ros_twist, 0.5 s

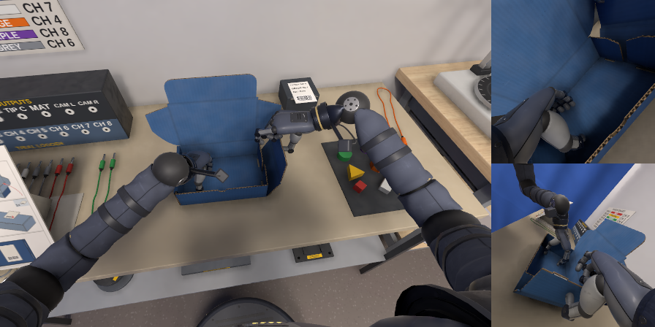R 521 -141 119, 9 39 -92, 20 90 40, 30, tips 16 16 107, 16 78 107, 6 43 74, -10 41 67, -21 39 60. L 517 49 17, 1 0 -100, -95 31 -1, 60, tips 14 -11 124, 21 -85 126, 4 -86 125, -13 -87 122, -28 -89 109. Camera 119 -13 616, 58 -9 -81, -15 -99 0

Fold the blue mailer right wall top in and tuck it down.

right_twist: {linear: {x: 0.008, y: 0.152, z: -0.020}, angular: {x: -0.18, y: 0.05, z: 0.00}}
right_gripper: {position: 0.029}
right_thumb: {thumb_x: 0.000, thumb_y: 0.000, thumb_z: 0.000}
right_index: {index_x: 0.000, index_y: 0.000, index_z: 0.000}
right_middle: {middle_x: 0.000, middle_y: 0.000, middle_z: 0.000}
right_ring: {ring_x: 0.000, ring_y: 0.000, ring_z: 0.000}
right_little: {little_x: 0.000, little_y: 0.000, little_z: 0.000}
left_twist: {linear: {x: 0.000, y: 0.000, z: 0.000}, angular: {x: 0.00, y: 0.00, z: 0.00}}
left_gripper: {position: 0.063}
left_thumb: {thumb_x: 0.000, thumb_y: 0.000, thumb_z: 0.000}
left_index: {index_x: 0.000, index_y: 0.000, index_z: 0.000}
left_middle: {middle_x: 0.000, middle_y: 0.000, middle_z: 0.000}
left_ring: {ring_x: 0.000, ring_y: 0.000, ring_z: 0.000}
left_little: {little_x: 0.000, little_y: 0.000, little_z: 0.000}
